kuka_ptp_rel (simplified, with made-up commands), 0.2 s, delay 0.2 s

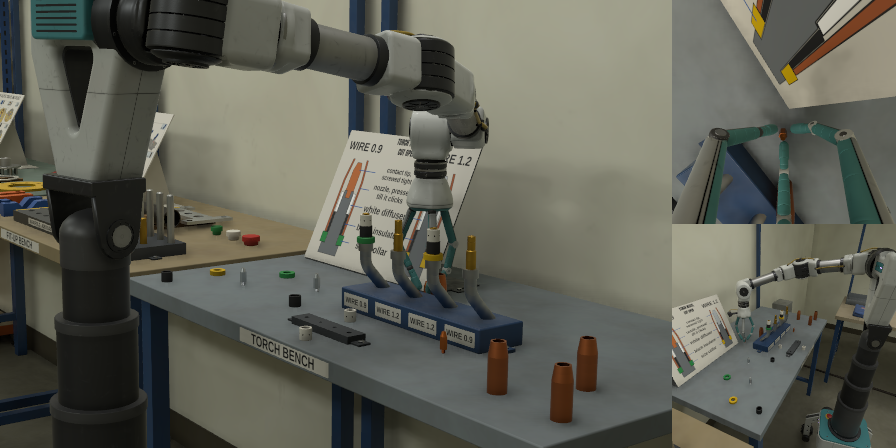R joints 81 16 -104 47 -85 71 -77, 671 -80 27, 0 0 -100, 31 -95 0, 23, tips 0 -18 199, 16 9 200, -15 9 199. Torso joints 433. Base. Camera -884 -1366 482, 70 69 -17, 70 -71 1

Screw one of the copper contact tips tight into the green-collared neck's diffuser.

PTP_REL {A1 -0.01, A2 -0.03, A3 0.00, A4 -0.06, A5 0.01, A6 0.00, A7 -0.03}
GRIP(17.2)
SET_thumb({thumb_x 0.0, thumb_y 4.3, thumb_z 0.0})
SET_index({index_x -4.6, index_y -2.4, index_z 0.8})
SET_middle({middle_x 3.1, middle_y -2.5, middle_z 0.0})
